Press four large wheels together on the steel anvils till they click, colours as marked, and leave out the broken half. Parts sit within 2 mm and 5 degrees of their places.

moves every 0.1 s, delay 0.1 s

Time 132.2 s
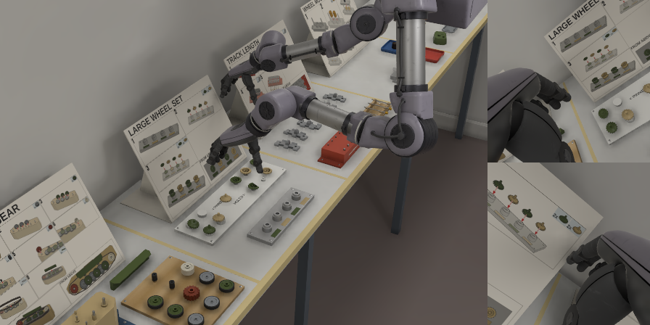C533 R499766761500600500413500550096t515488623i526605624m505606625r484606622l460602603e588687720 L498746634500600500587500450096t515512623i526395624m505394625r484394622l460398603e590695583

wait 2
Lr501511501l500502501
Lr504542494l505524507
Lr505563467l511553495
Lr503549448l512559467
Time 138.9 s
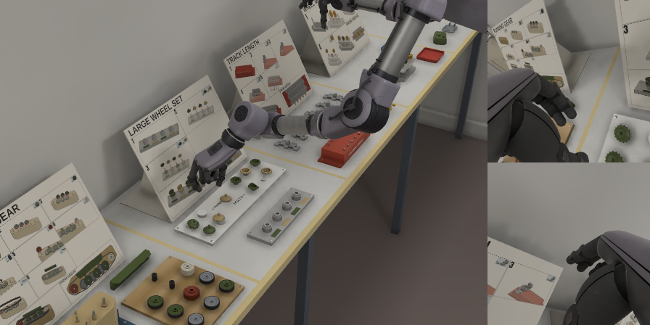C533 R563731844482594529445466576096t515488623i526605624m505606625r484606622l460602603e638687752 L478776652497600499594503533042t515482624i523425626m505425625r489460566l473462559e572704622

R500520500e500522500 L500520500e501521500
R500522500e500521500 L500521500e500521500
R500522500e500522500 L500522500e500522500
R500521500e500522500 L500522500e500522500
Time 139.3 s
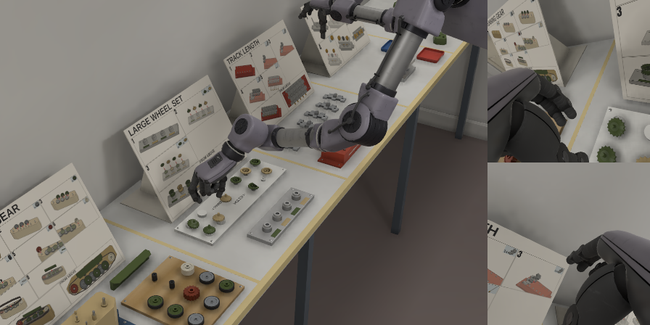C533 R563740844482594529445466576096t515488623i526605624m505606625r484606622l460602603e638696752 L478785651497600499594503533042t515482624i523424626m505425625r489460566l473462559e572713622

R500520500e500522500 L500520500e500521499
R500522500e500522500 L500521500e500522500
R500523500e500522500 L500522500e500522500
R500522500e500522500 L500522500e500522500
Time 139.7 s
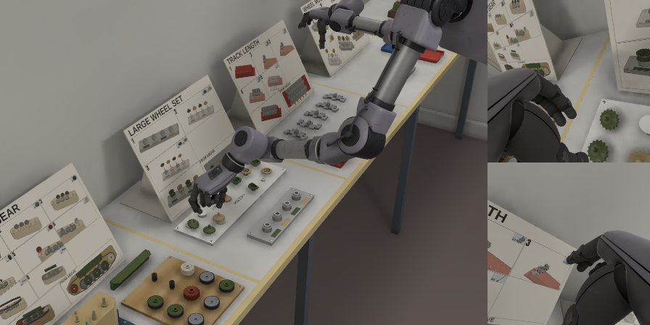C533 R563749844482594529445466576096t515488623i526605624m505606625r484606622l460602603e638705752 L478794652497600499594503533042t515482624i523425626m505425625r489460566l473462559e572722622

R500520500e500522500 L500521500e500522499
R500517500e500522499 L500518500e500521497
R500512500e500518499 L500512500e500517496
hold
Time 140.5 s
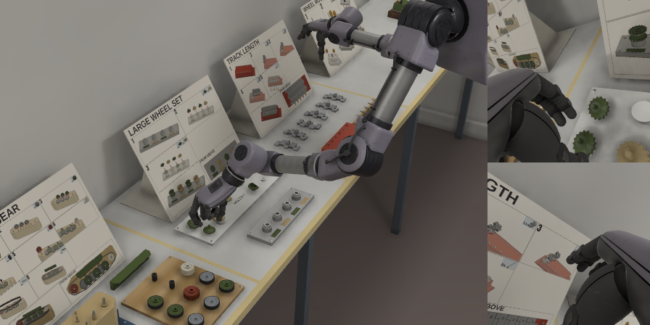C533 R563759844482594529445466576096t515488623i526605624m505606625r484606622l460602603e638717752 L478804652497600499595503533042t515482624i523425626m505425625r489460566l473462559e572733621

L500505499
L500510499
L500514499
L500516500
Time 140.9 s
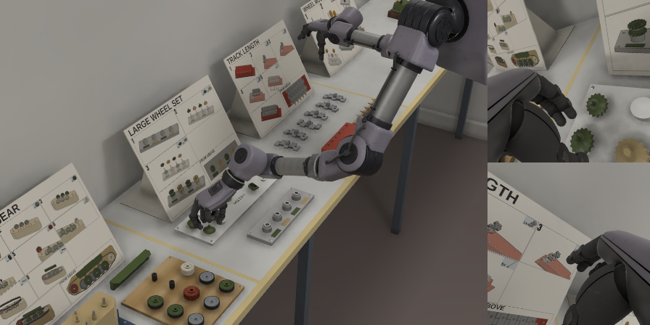C533 R563759844482594529445466576096t515488623i526605624m505606625r484606622l460602603e638717752 L478807651497600499594503533042t515482624i523425626m505425625r489460566l473462559e572734622

L500514500
L500510500
L500505499499501501500
hold
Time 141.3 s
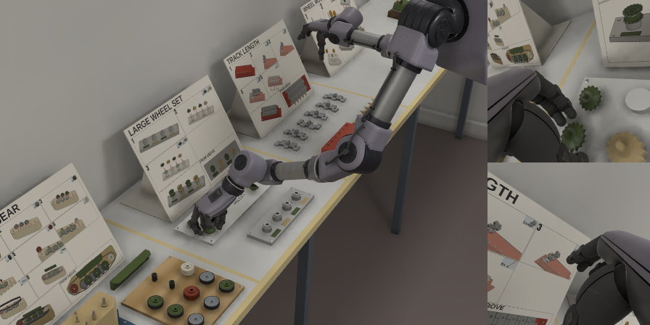C533 R563759844482594529445466576096t515488623i526605624m505606625r484606622l460602603e638717752 L477812651497600499595503532042t515482624i523425626m505425625r489460566l473462559e572735626

L501500500500500500500
L500500500
hold
Lt500498500i500503500m500502500
Lt500495500i499506500m500505500
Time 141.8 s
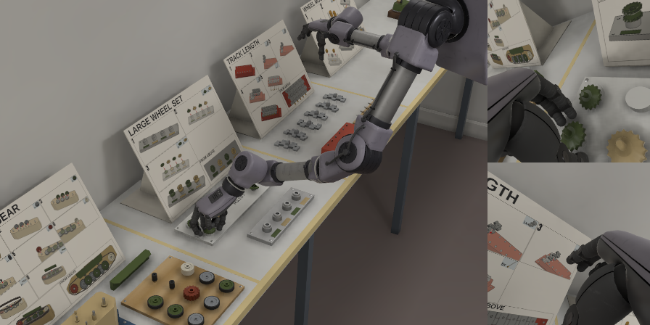C533 R563759844482594529445466576096t515488623i526605624m505606625r484606622l460602603e638717752 L478812651497600499595504532042t515482624i523425626m505425625r489460566l473462559e572735626

Lt500491500i499509500m500508500
Lt500489500m500510500
Lt500496500i499507500m500505500
Lt501498499i500504499m500501499
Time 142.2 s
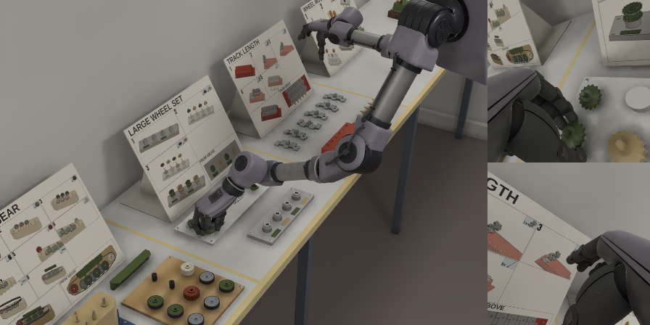C533 R563759844482594529445466576096t515488623i526605624m505606625r484606622l460602603e638717752 L477812651497600499595504532029t514476625i522431626m505432626r489460566l473462559e572735626

Lt501492498i500506498m500503498r500500498l500500498
Lt502485496i499507498m500505498r500500497
L500499500t502484496m500505498r500500497l500500497
L500494500t502484496i499509498m500506498r500500497
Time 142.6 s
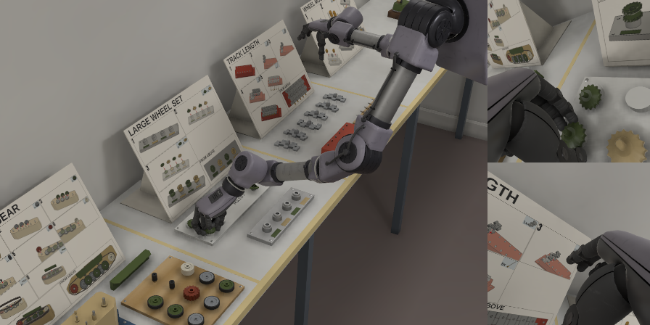C533 R563759844482594529445466576096t515488623i526605624m505606625r484606622l460602603e638717752 L478812651497600499595504532028t515476624i522433626m505433625r489460565l473462558e572735626

L500488500r500500497l500500498
L502478500500502500500r500500497l500500498
L507471500500506500500r500500497l500500498
L524475502500512500500
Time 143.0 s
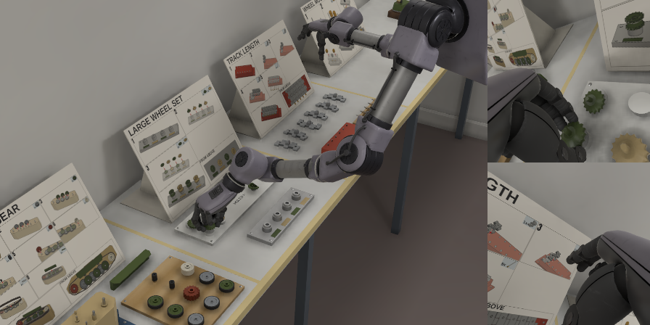C533 R563759845482594529445466576096t515488623i526605624m505606625r484606622l460602603e638717752 L478807651496600499595504531027t515475624i522432626m505433625r489460561l473462555e572734622

L542484503500517500500r500499497l500499498
L554493504500519499500
L555498504500519499500
L551500505501519500500r500499499l500499498
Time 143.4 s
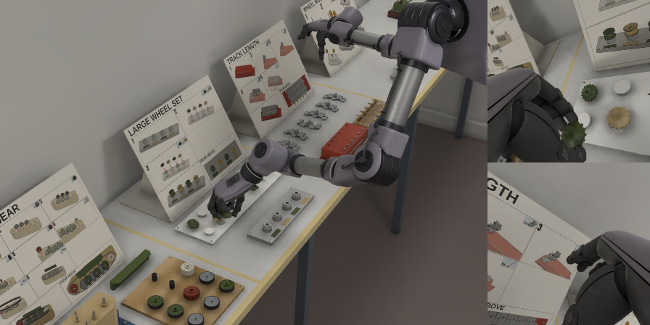C533 R563759844482594529445466576096t515488623i526605624m505606625r484606622l460602603e638717752 L493799652496600499599504511027t515475624i522432626m505433625r488459557l473461553e581730605

L548502505501519500500
L541505504500519499500
L533509503500520499500
L521514502501519499500
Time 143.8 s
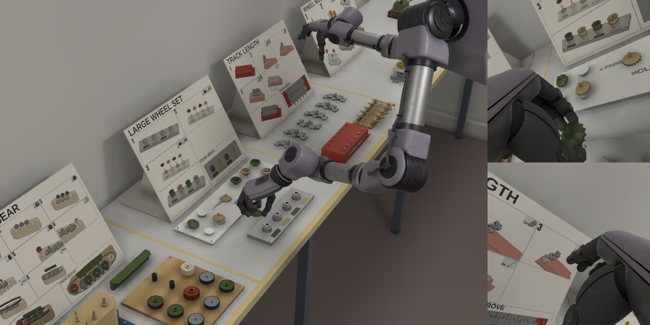C533 R563759844482594529445466576096t515488623i526605624m505606625r484606622l460602603e638717752 L512799654496600500599504484027t515475624i522432626m505433625r488458556l472460551e593726595

L511517500501518500500
L504515500501514500500
L501510500500509500500
L499504500500504500500
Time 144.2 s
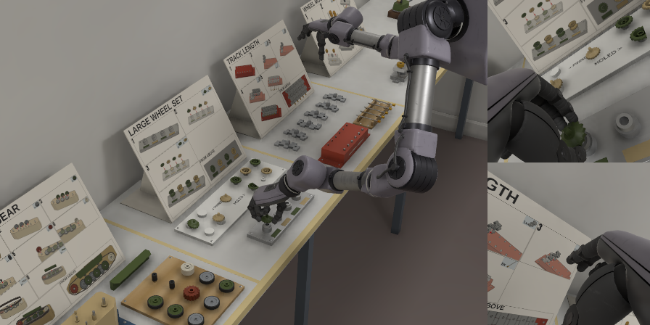C533 R563759844482594529445466576096t515488623i526605624m505606625r484606622l460602603e638717752 L518805654496600501592504461027t515475624i522432626m505433625r488458556l472460551e596725592

hold
hold
hold
L501503499502502499500
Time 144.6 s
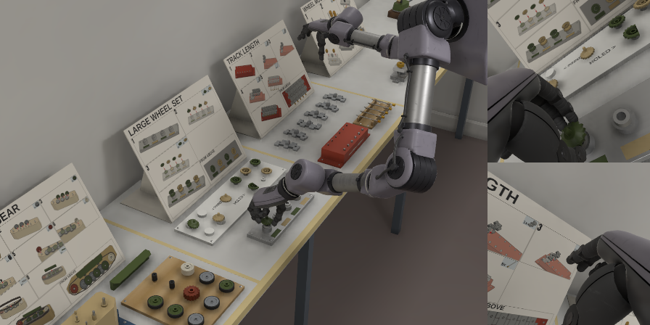C533 R563759844482594529445466576096t515488623i526605624m505606625r484606622l460602603e638717752 L518807654496600501590504456027t515475624i522432626m505433625r488458556l472460551e596725593

L501506499503503498500
L500507499502502499500
L500506500
L501506500
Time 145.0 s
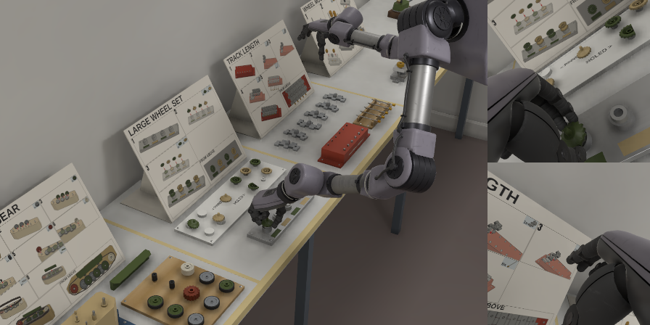C533 R563759844482594529445466576096t515488623i526605624m505606625r484606622l460602603e638717752 L518808654498600504589504454027t515475624i522432626m505433625r488458556l472460551e595725592

L500504500
hold
L500501500
Lt501485496r500499499l500499500
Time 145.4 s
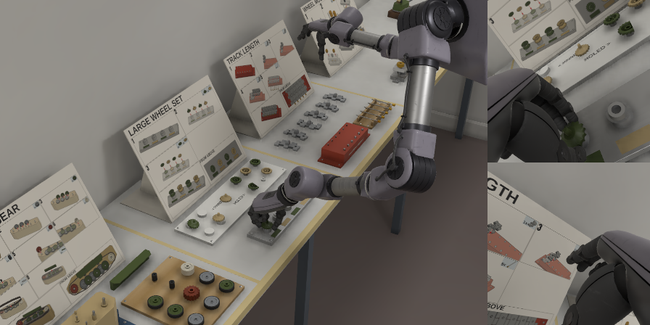C533 R563759844482594529445466576096t515488623i526605624m505606625r484606622l460602603e638717752 L518810654497600504589504454027t515475624i522432626m505433625r488458556l472460551e596726594

hold
Lt500489498i499507498m500504499
Lt500496500i500503500m500502500r500500501l500501500
Lt500501500i500499500m500499500r500501501
hold
Lt501500500i500499500m500499500
Lt500501500i500499500m500499500
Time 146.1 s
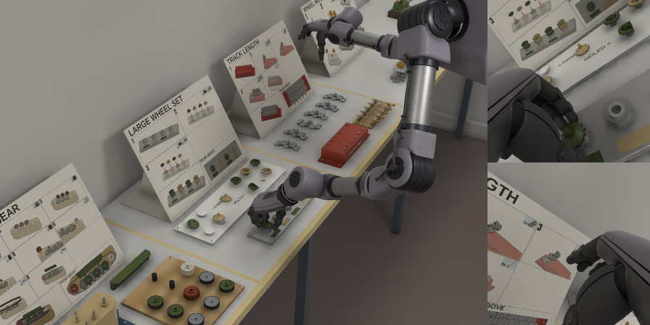C533 R563759844482594529445466576096t515488623i526605624m505606625r484606622l460602603e638717752 L518810654498600504589504454030t514477624i522431626m505432625r488458556l472461551e596726594

Lt500503500i500497500m500497500
Lt500506500i501493500m500494500r500501503l500501502
Lt500504500i501494499r500501505l500501504
Li500497499r500501505l500501505
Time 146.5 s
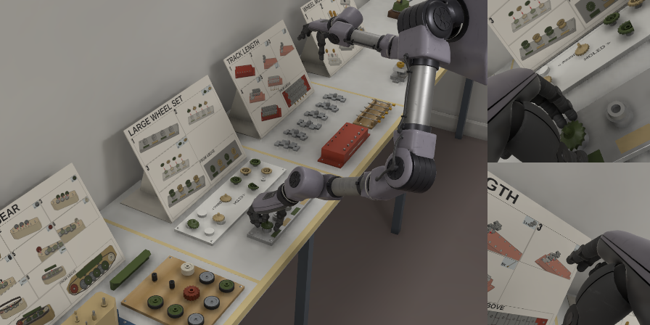C533 R563759844482594529445466576096t515488623i526605624m505606625r484606622l460602603e638717752 L518810654498600504589504454039t514481624i523426626m505427625r488459558l473461552e596726594

Lr500501506l500501505
Ll500501504
L500499500r500500503
L500494500l500500502
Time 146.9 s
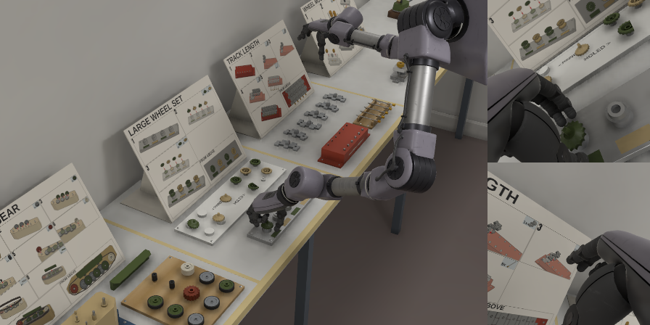C533 R563759844482594529445466576096t515488623i526605624m505606625r484606622l460602603e638717752 L518810654498600504589504454042t514482624i523424625m505425625r489460565l473463558e596726594

L499488500500501500500r500500501
L495478501
L488472503499502500500
L472478508
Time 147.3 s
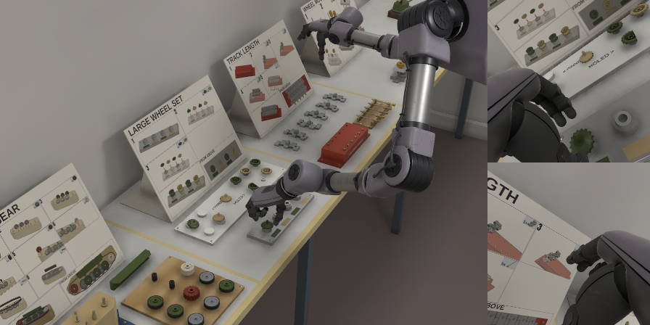C533 R563759844482594529445466576096t515488623i526605624m505606625r484606622l460602603e638717752 L517804654497600504588504453042t514482624i523424625m505425625r489460566l473462560e594723590

L456488512499502500500
L451495515
L452498514499501501500
L460500512499501501500
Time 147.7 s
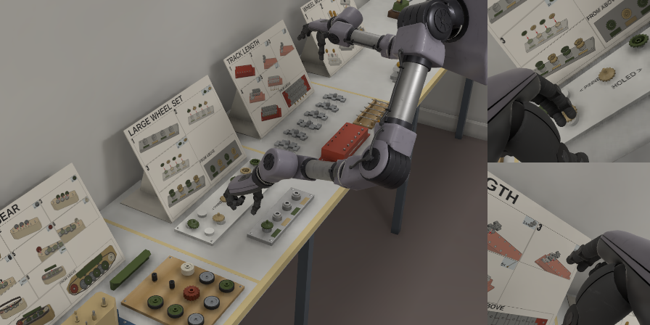C533 R563759845482594529445466576096t515488623i526605624m505606625r484606622l460602603e638717752 L500799660498600503587504451042t514482624i523424625m505425625r489460566l473462560e581722594

L465500510499502501500
L473501508
L478502506499501501500
L487504504
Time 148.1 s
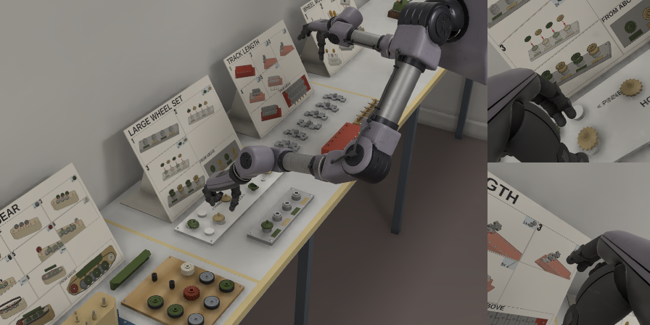C533 R563759844482594529445466576096t515488623i526605624m505606625r484606622l460602603e638717752 L486799664497600502586504449042t514482624i523424625m505425625r489460566l473462560e573726605

L493504502
L498503500
L500501500500500500500
L500500500
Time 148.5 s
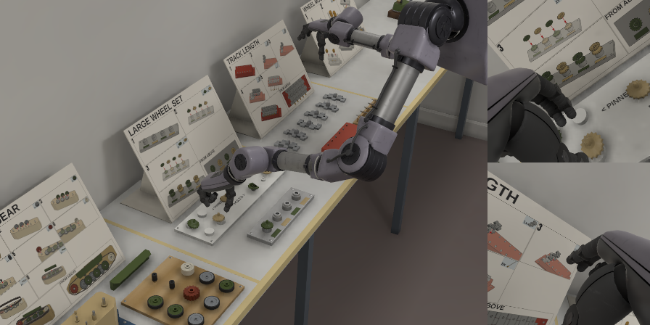C533 R563759844482594529445466576096t515488623i526605624m505606625r484606622l460602603e638717752 L483801664497600502586504449042t514482624i523424625m505425625r489460566l473462560e571728609

hold
Lt501498500i500501500m500502500
L500501500t501494500i500505500m500505500
L499503500t500491500i499508500m500509500
L499505501t500490500i499510500m500510500
L500507501t500496500i500505500m500505500
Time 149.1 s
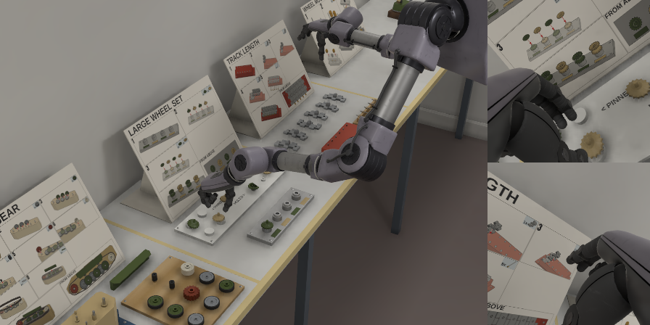C533 R563759844482594529445466576096t515488623i526605624m505606625r484606622l460602603e638717752 L483801664497600502586504449032t515477624i523429625m505430625r489460566l473462560e571728609

L501509500t500496500i500505500m500504500
L501510500t500499500i500501500m500501500
L500510500t501494498i500503499m500504498r500500499l500500499
L499509500t500498500i500502500m500501500r500500501l500500499
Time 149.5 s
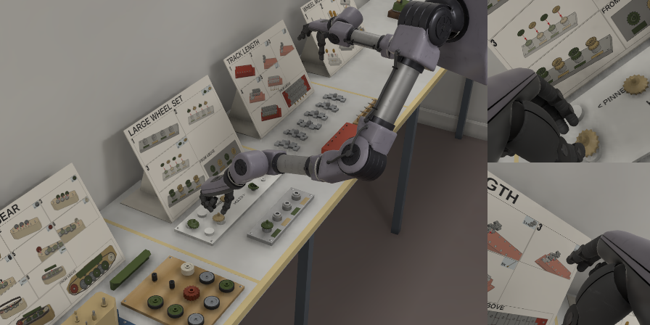C533 R563759844482594529445466576096t515488623i526605624m505606625r484606622l460602603e638717752 L483805664497600502586504449019t515471624i522436625m505437625r489460566l473462560e571729612

L500507500t500498500i500501500m500501500r500499500
L500505500t500494498i500503499m500503499r500500498l500500499
L500503499t500501500i500499500m500499500r500501500l500500501
Lt500502501i500499501r500501501
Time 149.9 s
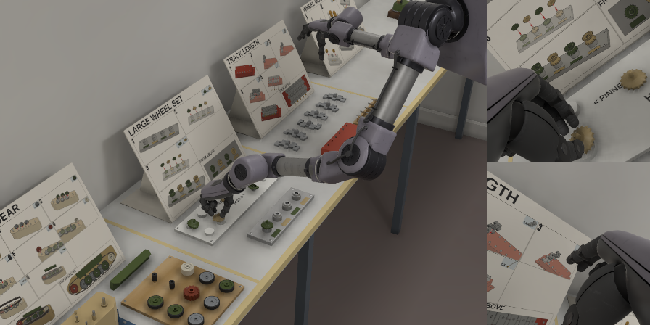C533 R563759844482594529445466576096t515488623i526605624m505606625r484606622l460602603e638717752 L483808665497600502586504449013t515467624i522438625m505439625r489459565l473462559e572731614

Li500499501r500500501
hold
hold
hold
